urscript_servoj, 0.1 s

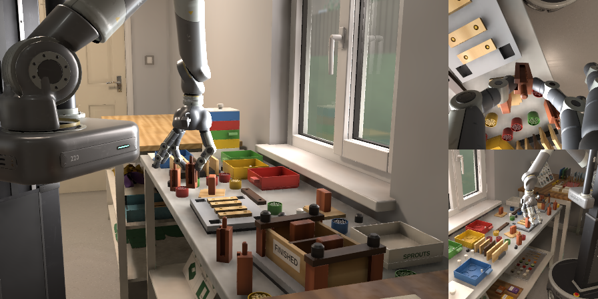R joints -63 43 36 105 -45 50 -94, 41 535 888, -4 -1 -100, -96 -28 4, 20, tips 0 -22 175, 30 100 175, 0 21 177, -30 102 174. Torso joints 779. Base. Camera 752 -580 1176, -47 87 -18, 88 47 0
servoj([-1.0956, 0.7488, 0.6295, 1.8334, -0.7920, 0.8793, -1.6395])
rq_move(222)
set_thumb([0.000, -0.022, 0.175])
set_index([0.030, 0.100, 0.175])
set_middle([0.000, 0.021, 0.177])
set_ring([-0.030, 0.102, 0.174])
set_torso([0.779])
set_base([0.000, 0.000, 0.0000])

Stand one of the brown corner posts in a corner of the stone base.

servoj([-0.9893, 0.7562, 0.7048, 1.8486, -0.8549, 0.9386, -2.0132])
rq_move(247)
set_thumb([0.000, 0.004, 0.163])
set_index([0.030, 0.099, 0.175])
set_middle([0.000, -0.020, 0.155])
set_ring([-0.030, 0.109, 0.170])
set_base([0.000, 0.000, 0.0001])
